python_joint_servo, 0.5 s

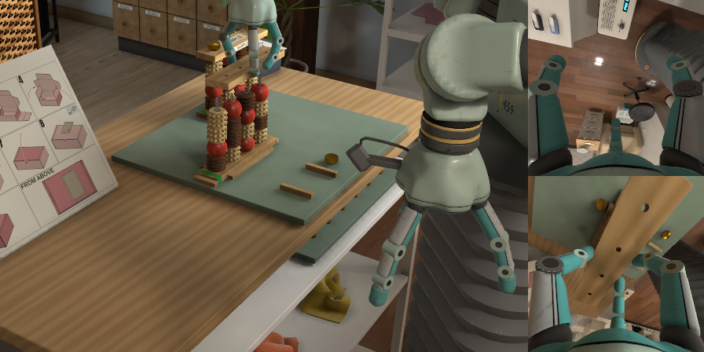R joints 109 74 -101 98 -124 119 24, 433 -475 225, -1 0 -100, -76 65 1, 54, tips 0 -43 147, 23 20 145, -23 20 144. L joints -22 126 28 115 -87 92 -81, 390 357 310, 0 0 -100, 0 -100 0, 142, tips 0 82 147, 71 -41 147, -71 -41 147. Torso joints 427. Base. Camera 731 1064 826, -19 -86 -48, -98 19 3
right.servo_j([1.898, 1.288, -1.760, 1.706, -2.167, 2.080, 0.415])
right.gripper.move(0.054)
right.move_thumb(0.000, -0.043, 0.147)
right.move_index(0.023, 0.020, 0.145)
right.move_middle(-0.023, 0.020, 0.144)
left.servo_j([-0.390, 2.205, 0.486, 2.002, -1.511, 1.613, -1.405])
left.gripper.move(0.142)
left.move_thumb(0.000, 0.082, 0.147)
left.move_index(0.071, -0.041, 0.147)
left.move_middle(-0.071, -0.041, 0.147)
torso.move(0.427)
base.move(0.000, 0.000, 0.000)

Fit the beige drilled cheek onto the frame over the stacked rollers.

right.servo_j([1.842, 1.248, -1.742, 1.692, -2.142, 2.009, 0.514])
right.gripper.move(0.038)
right.move_thumb(0.000, -0.030, 0.144)
right.move_index(0.021, 0.012, 0.143)
right.move_middle(-0.021, 0.012, 0.143)
left.servo_j([-0.389, 2.203, 0.485, 2.002, -1.512, 1.613, -1.406])
